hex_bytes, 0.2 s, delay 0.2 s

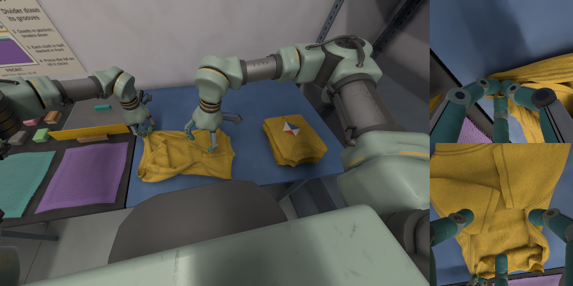R -34 447 333, -14 99 -2, -56 -9 -82, 73, tips 0 -45 147, 39 22 147, -38 22 147. L -293 524 430, 0 100 0, 99 0 17, 2, tips 0 7 147, 9 -5 148, -9 -6 146. Base. Head -12 54. Camera 550, 0 82 58, 100 0 0

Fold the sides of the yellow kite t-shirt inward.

8867678827E77D07497B5800800800800800800800800800800800800800800800C1D800800800800800800800800800800800800800800
